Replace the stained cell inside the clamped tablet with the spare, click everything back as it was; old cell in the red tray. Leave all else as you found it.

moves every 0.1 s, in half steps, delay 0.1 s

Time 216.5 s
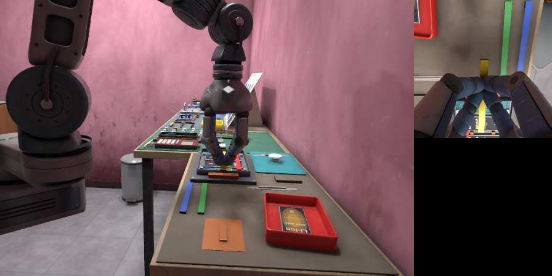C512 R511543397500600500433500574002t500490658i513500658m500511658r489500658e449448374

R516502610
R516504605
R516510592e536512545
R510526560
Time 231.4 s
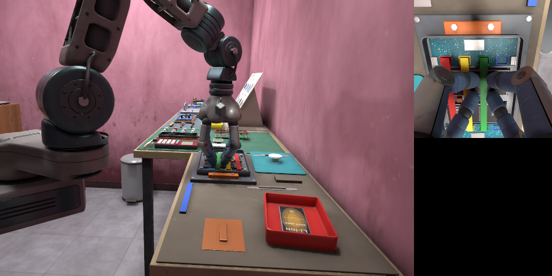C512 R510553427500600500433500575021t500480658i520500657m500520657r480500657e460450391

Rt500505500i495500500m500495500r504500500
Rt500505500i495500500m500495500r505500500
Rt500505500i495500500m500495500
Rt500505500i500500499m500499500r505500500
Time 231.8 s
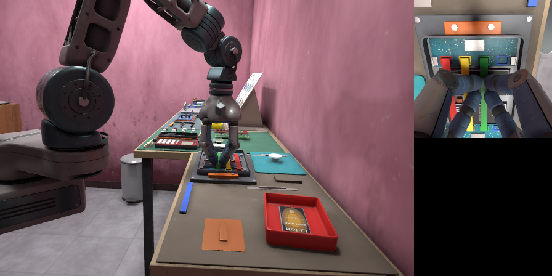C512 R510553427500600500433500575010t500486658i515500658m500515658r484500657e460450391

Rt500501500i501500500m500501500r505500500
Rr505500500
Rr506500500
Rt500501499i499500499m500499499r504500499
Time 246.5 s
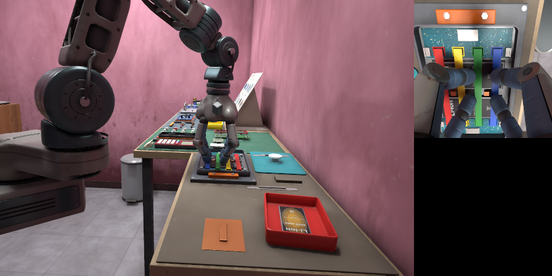C512 R508552430500600500433500574036t500473658i528500657m500528657r473500658e459451392

hold
R500524500i500500501
hold
Rm500499501
R500520500i499500501
R500500500t500500499
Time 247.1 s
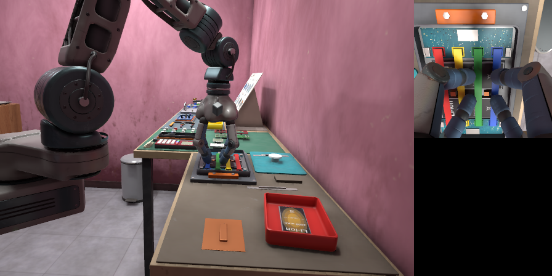C512 R508552430499600500433499574036t500473658i528500657m500528657r473500658e460451392

R500476497
R500452479
R499444456t500494501i506500500m500506500r494500500
R501464428t500482501i518500500m500518500r482500500
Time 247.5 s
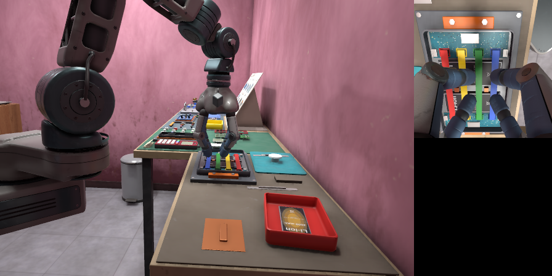C512 R508546427500600500433500574036t500472657i527500658m500527658r473500658e457450389

R500488405t500477501i524500500m500524500r476500500
R499498392
R500500389500502500500m500510499
R500500389
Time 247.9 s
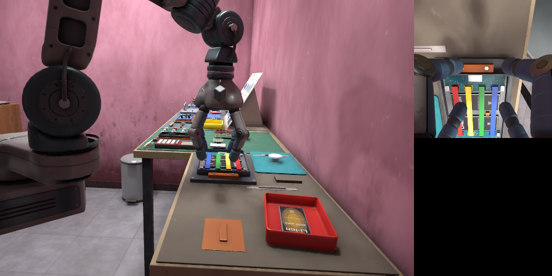C512 R508543407500600501433500574081t500450658i549500658m500550658r450500658e450448378

R498500388
R501500388
R500502389
R500502389
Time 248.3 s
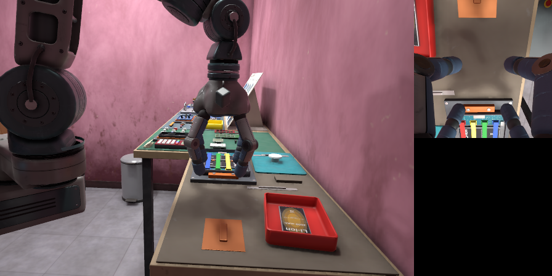C512 R508543382500600501433499575084t500449658i552500658m500552657r448500658e444448369

R500500389
R499500392497502500500
R499502398
R498516428
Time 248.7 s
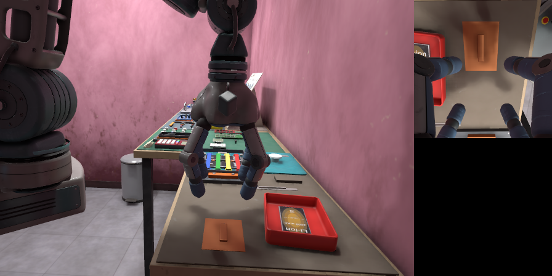C512 R508543359500600500434500575084t500449658i552500658m500552657r448500658e443448363

R499528459e510506478
R501522483
R500508494
hold
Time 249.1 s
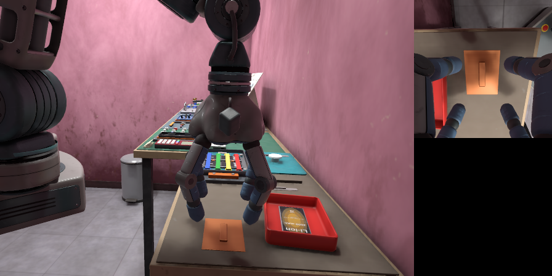C512 R508547350500600500434500575084t500449658i552500658m500552657r448500658e444449358

hold
R500520500
R501540502
R501544502
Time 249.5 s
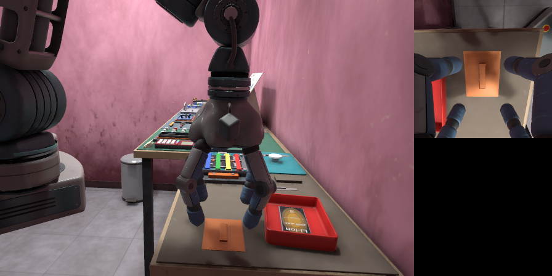C512 R508550350500600500434500575084t500449658i552500658m500552657r448500658e445449358

R498538501
R500526500
R500516500
R500508500
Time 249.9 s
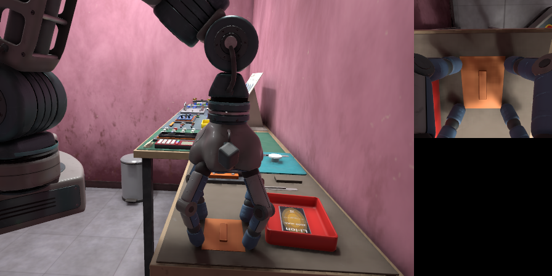C512 R509557351500600500434500575084t500449658i552500658m500552657r448500658e449451358

Rt500506500i494500500m500495500r505500500
hold
hold
Rt500506500i494500500m500495500r505500500
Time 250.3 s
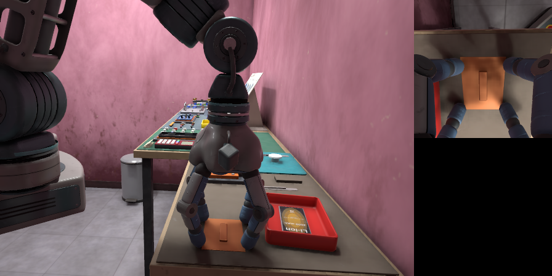C512 R509557350500600499434501575078t500452658i550500658m500549657r449500658e450451358

R498506501t500506500m500495500r505500500
Rt500506499i494500499m500495500r506500499
Rt500502499i499500499m500501500r506500499
Rt500504499i496500499m500497499r504500499
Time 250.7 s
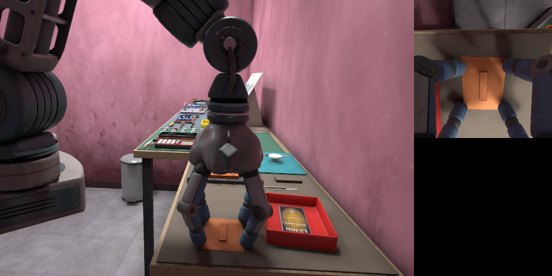C512 R509557350500600499434501575072t500455658i548500658m500546658r452500658e450451358

Rt500507498i490500498m500492498r509500498
Rt500508498m500491498
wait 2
R498482501
R498456501
